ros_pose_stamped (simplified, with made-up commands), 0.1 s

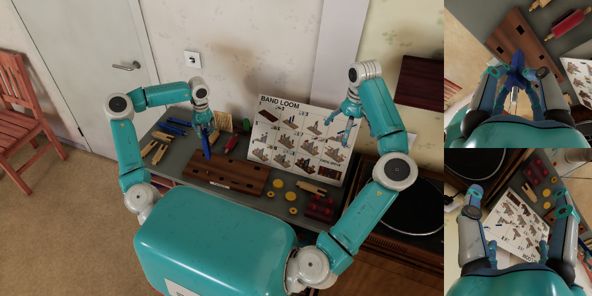R 525 -248 361, 0 0 -100, 1 100 0, 126, tips 0 -73 123, 72 0 123, 0 72 123, -72 0 123. L 468 286 207, -5 0 -100, 99 13 -5, 17, tips 0 11 122, 14 0 122, 0 -19 122, -14 0 121. Base. Camera -344 -277 1125, 60 36 -72, 44 -89 -8
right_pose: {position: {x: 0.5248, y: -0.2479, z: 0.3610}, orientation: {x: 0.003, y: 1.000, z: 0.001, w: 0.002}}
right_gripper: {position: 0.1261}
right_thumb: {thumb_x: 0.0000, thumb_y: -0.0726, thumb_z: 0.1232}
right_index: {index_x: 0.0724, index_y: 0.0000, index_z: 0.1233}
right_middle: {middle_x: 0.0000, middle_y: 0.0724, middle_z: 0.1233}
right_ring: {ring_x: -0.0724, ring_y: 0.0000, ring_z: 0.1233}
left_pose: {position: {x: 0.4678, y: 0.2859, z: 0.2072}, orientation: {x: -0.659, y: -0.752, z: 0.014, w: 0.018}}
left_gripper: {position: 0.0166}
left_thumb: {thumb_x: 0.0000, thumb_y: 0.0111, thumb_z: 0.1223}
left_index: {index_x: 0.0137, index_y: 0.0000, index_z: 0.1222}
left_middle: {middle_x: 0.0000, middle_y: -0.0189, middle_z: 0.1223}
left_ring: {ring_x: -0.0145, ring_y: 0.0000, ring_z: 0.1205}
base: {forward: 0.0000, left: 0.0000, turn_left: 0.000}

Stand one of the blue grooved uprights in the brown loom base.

right_pose: {position: {x: 0.5245, y: -0.2480, z: 0.3611}, orientation: {x: 0.003, y: 1.000, z: 0.001, w: 0.002}}
left_pose: {position: {x: 0.4533, y: 0.2548, z: 0.2037}, orientation: {x: -0.472, y: -0.881, z: 0.011, w: 0.023}}
left_gripper: {position: 0.0017}
left_thumb: {thumb_x: 0.0000, thumb_y: -0.0226, thumb_z: 0.0916}
left_index: {index_x: -0.0300, index_y: 0.0000, index_z: 0.0744}
left_middle: {middle_x: 0.0000, middle_y: 0.0259, middle_z: 0.0766}
left_ring: {ring_x: 0.0225, ring_y: 0.0000, ring_z: 0.0856}
